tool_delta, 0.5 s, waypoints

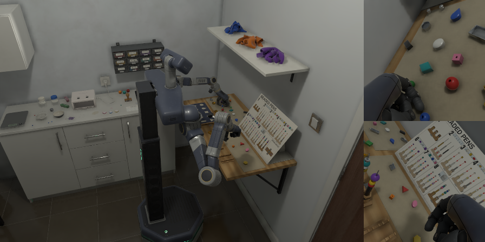R 277 995 1256, 0 100 0, 70 0 72, 13, tips 17 27 106, 18 66 108, 6 43 74, -10 40 66, -21 39 59. L 338 1200 1948, 0 100 0, -91 0 40, 12, tips 18 -28 106, 17 -67 108, 7 -44 74, -10 -40 66, -22 -39 60. Base. Camera 2062, 0 57 82, 100 0 0

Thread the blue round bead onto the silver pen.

R499500500500500500500t500500500i500500500m500500500r500500500l500500500 L500500504500500499500t500499500i500500499m500500500r500500500l500500500 B500500500
